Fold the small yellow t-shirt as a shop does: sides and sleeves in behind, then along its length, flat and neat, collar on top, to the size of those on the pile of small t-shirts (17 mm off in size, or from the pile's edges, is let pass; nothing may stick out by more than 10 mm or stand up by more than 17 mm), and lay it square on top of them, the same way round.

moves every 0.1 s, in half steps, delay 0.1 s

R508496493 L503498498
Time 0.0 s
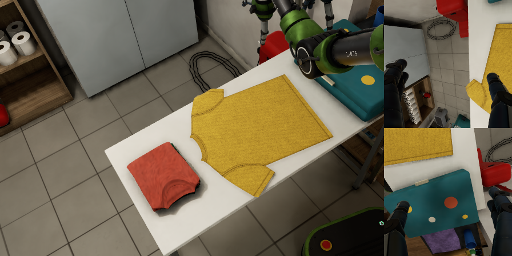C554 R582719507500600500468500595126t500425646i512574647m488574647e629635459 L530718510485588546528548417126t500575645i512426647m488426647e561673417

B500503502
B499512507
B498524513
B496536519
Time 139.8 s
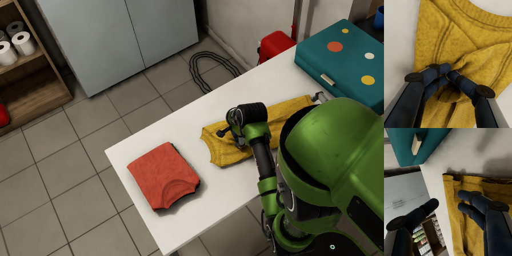C554 R577768452475557578514582444030t500476645i512524647m488523647e662727352 L508778428500600499451501587000t500507646i512496647m488496648e533735329

L498482501
L498480501
L498480501
L496480501
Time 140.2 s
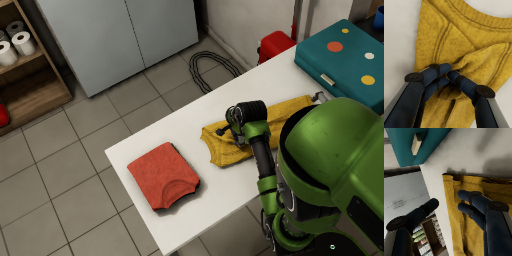C554 R576768452475557578514582444030t500476645i512524647m488523647e662727352 L508776428500600499451501587000t500507646i512496647m488496648e532735329

L496482501505500503500
L498482501509500503500
L498482501514500504500
L497482503515500506500
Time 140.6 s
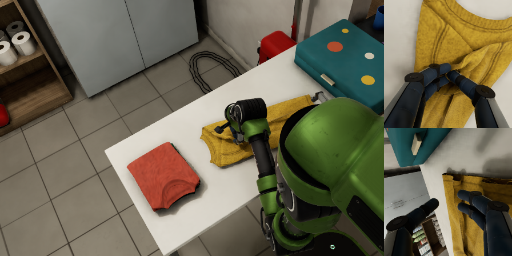C554 R576768452475557578514582444030t500476645i512524647m488523647e662727352 L507773429499600502451498587000t500507646i512496647m488496648e532735329

L495482504515500506500
L495484504515500506500
hold
hold
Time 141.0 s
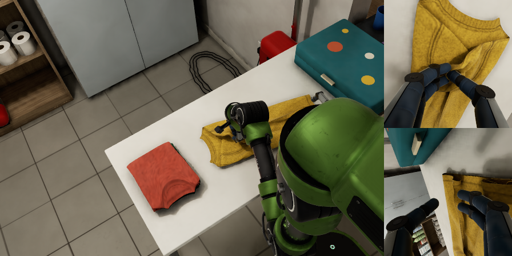C554 R577768452475557578514582444030t500476645i512524647m488523647e662727352 L507770430496599510451489586000t500507646i512496647m488496648e533735326

L500496500
hold
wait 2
L503502495502500499500
L501504491
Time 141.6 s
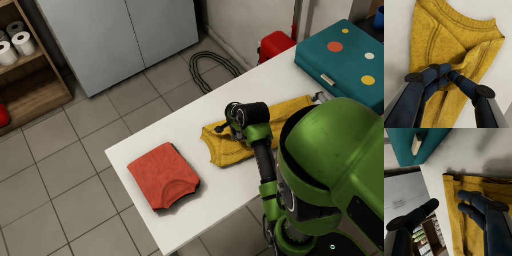C554 R576768452475557578514582444030t500476645i512524647m488523647e662727352 L506769430495599512451487586000t500507646i512496647m488496648e533735325

L503508484
L504512482503500501500
L506514479
L505514477
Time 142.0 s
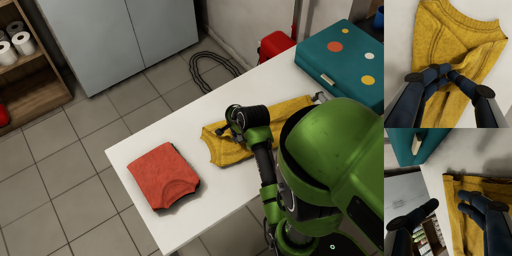C554 R576768452475557578514582444030t500476645i512524647m488523647e662727352 L507771428496599513451486586000t500507646i512496647m488496648e534735323

L505514477
L505516477503500501500
L503516478
L505516477
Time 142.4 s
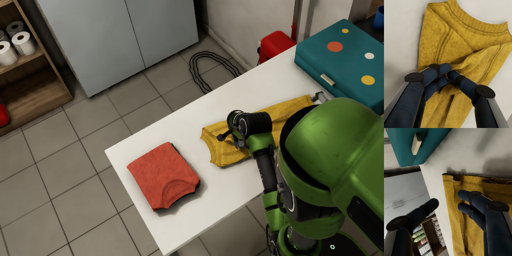C554 R577768452475557578514582444030t500476645i512524647m488523647e662727352 L508773425495599514451485586000t500507646i512496647m488496648e535736318

L503514478503500501500
L505514477
L504512482
L504508486502500499500
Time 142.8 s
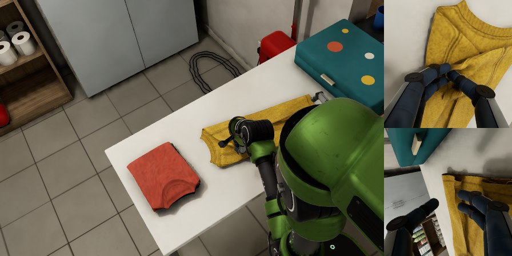C554 R577768452475557578514582444030t500476645i512524647m488523647e662727352 L508776421494599515451484586000t500507646i512496647m488496648e535735313

hold
hold
hold
hold
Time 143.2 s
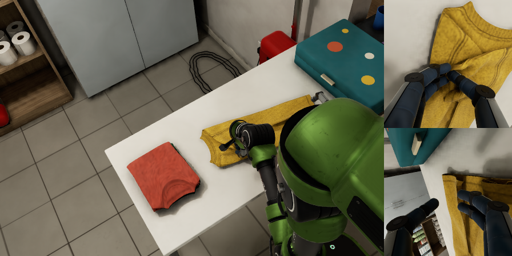C554 R577768452475557578514582444030t500476645i512524647m488523647e662727352 L508777420495599516451483586000t500507646i512496647m488496648e536735311

hold
L499498498498500501500t500474483i500519488m500521487
L499498498497500499500t500490492i500505495m500506494
L501498497495500497500t500508498i500490499m500490498
L501498497493500498500t500513501i500485501m500485500
L501496497491500497500t500515502i500484502m500484501
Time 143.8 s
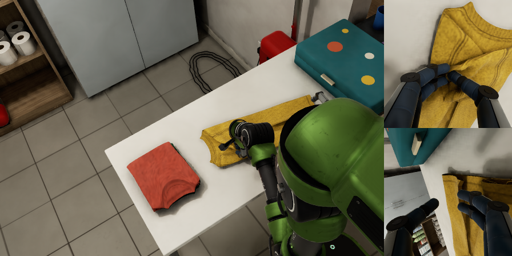C554 R577768452475557578514582444030t500476645i512524647m488523647e662727352 L509777419495599514451485586000t500510643i512492645m488492645e536735312

L502496499489500497500t500509501i500491501m500490501
L502496499489500497500t500503500i500497500m500497500
L502496499489500497500
L501496497491500497500i500501500
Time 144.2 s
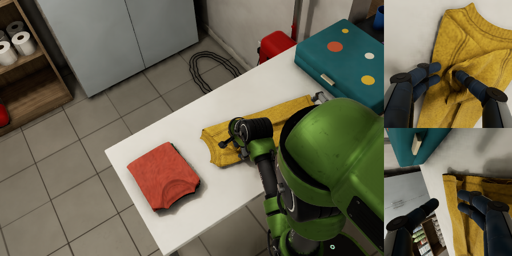C554 R577768452475557578514582444030t500476645i512524647m488523647e662727352 L509777419497600508451492587024t500521645i512480647m488480646e535736315

L501496497491500497500t500496499i500504499m500503499
L500490500t500492497i500507498m500506498
L501486504t500500501i500499500m500500501
L502478506497500499500t500503501i500497501m500498501
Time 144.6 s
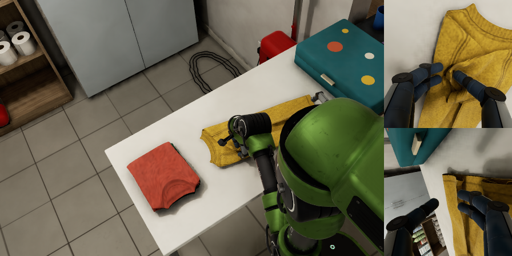C554 R576768452475557578514582444030t500476645i512524647m488523647e662727352 L509776419498600503451497587015t500516644i512485646m488484645e534736319

L503472508497500499500
L501466508497500499500
L501466510497500499500
L501466510497500499500
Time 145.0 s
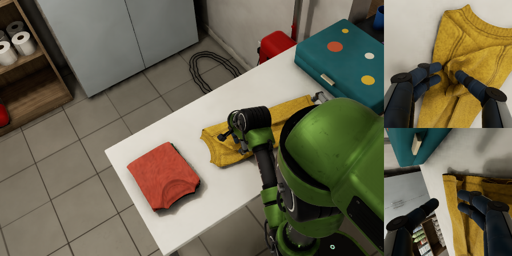C554 R577768452475557578514582444030t500476645i512524647m488523647e662727352 L509771421499600502451498587022t500520645i512481647m488481647e534735321

L501468510497500499500
L501472508497500499500
L500478506
L499484504
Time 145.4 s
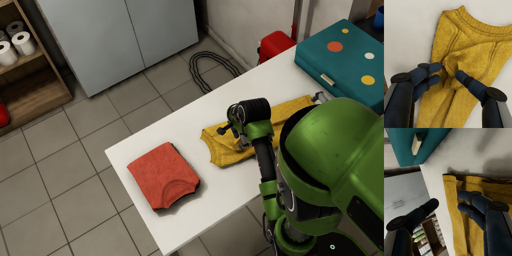C554 R577768452475557578514582444030t500476645i512524647m488523647e662727352 L509766423500600500451500587022t500520645i512481647m488481647e533735326

hold
hold
L501498497
hold
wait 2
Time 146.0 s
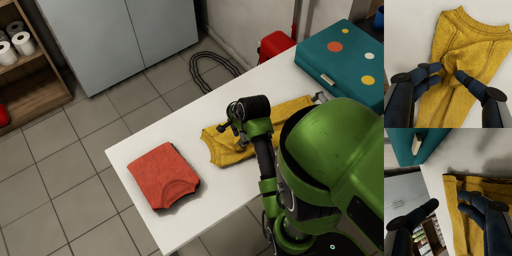C554 R577768452475557578514582444030t500476645i512524647m488523647e662727352 L509765423500600500451500587022t500520645i512481647m488481647e533735327

E498500
E482500
E453500
E419500
E390500
